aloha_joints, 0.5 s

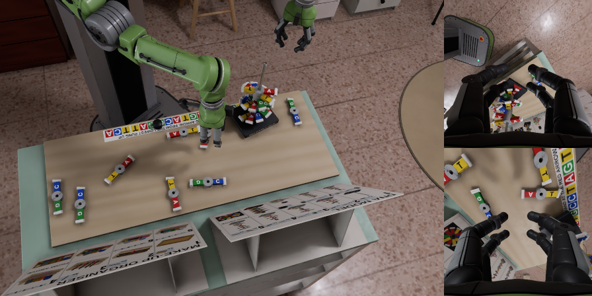R joints -10 -2 45 58 140 121 25, 534 -110 133, 6 4 -100, -55 83 0, 31, tips 18 -24 146, 18 24 146, -18 24 146, -18 -24 147. L joints 13 -16 73 49 134 133 -40, 494 279 193, 2 -5 -100, 93 36 0, 32, tips 18 24 146, 18 -24 146, -18 -24 147, -18 24 147. Torso joints 836. Base. Camera 907 -552 1063, -30 40 -87, 73 69 6
[0.222, -0.282, 1.269, 0.853, 2.338, 2.317, -0.695, 0.25, 0.018, 0.024, 0.146, 0.018, -0.024, 0.146, -0.018, -0.024, 0.147, -0.018, 0.024, 0.147, -0.175, -0.030, 0.792, 1.015, 2.445, 2.115, 0.441, 0.25, 0.018, -0.024, 0.146, 0.018, 0.024, 0.146, -0.018, 0.024, 0.146, -0.018, -0.024, 0.147, 0.836, 0.000, 0.000, 0.000]

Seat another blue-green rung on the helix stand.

[0.222, -0.282, 1.270, 0.853, 2.338, 2.318, -0.695, 0.25, 0.018, 0.024, 0.146, 0.018, -0.024, 0.146, -0.018, -0.024, 0.146, -0.018, 0.024, 0.147, 0.020, 0.186, 0.561, 0.805, 2.596, 1.831, 0.202, 0.25, 0.018, -0.023, 0.146, 0.018, 0.023, 0.146, -0.018, 0.024, 0.146, -0.018, -0.024, 0.147, 0.837, 0.000, 0.000, 0.000]
